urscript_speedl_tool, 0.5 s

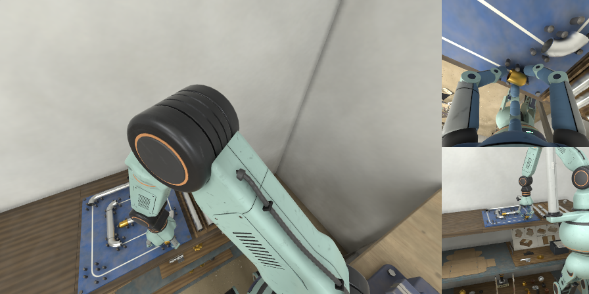R -198 700 208, -2 100 -1, 89 2 46, 35, tips 0 -25 146, 23 12 146, -23 12 146. Base. Camera 1529, 0 71 70, 100 0 0

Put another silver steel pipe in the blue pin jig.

speedl(in_tool([0.000, 0.000, -0.021, 0.00, 0.00, 0.00]), a=5)
rq_move(185)
set_thumb([0.000, -0.002, 0.001])
set_index([0.000, 0.000, 0.000])
set_middle([-0.001, 0.003, 0.000])
set_base([0.000, 0.000, 0.000])
